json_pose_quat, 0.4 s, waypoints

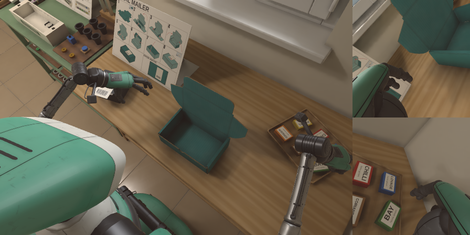R 629 -390 89, -2 -8 -100, 74 -68 4, 96, tips 15 -12 123, 24 104 125, 6 106 126, -10 40 66, -21 39 60. L 421 275 127, 15 -10 -98, -81 56 -18, 96, tips 16 3 124, 21 -98 126, 0 -119 121, -12 -99 122, -28 -98 106. Base. Camera 166 -258 870, 33 39 -86, 65 -75 -9
{"right": {"position": [0.629, -0.390, 0.089], "rotation": [0.032, 0.915, 0.401, -0.022], "gripper": 0.096, "thumb": [0.015, -0.012, 0.123], "index": [0.024, 0.104, 0.125], "middle": [0.006, 0.106, 0.126], "ring": [-0.010, 0.040, 0.066], "little": [-0.021, 0.039, 0.060]}, "left": {"position": [0.421, 0.275, 0.127], "rotation": [0.045, -0.462, 0.882, -0.078], "gripper": 0.096, "thumb": [0.016, 0.003, 0.124], "index": [0.021, -0.098, 0.126], "middle": [0.000, -0.119, 0.121], "ring": [-0.012, -0.099, 0.122], "little": [-0.028, -0.098, 0.106]}, "base": [0.000, 0.000, 0.000]}

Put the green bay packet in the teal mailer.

{"right": {"position": [0.628, -0.390, 0.090], "thumb": [0.015, -0.011, 0.123], "index": [0.024, 0.106, 0.125]}, "left": {"position": [0.420, 0.275, 0.127], "index": [0.021, -0.097, 0.127], "middle": [0.001, -0.118, 0.121], "little": [-0.028, -0.099, 0.105]}, "base": [0.025, 0.000, 0.000]}
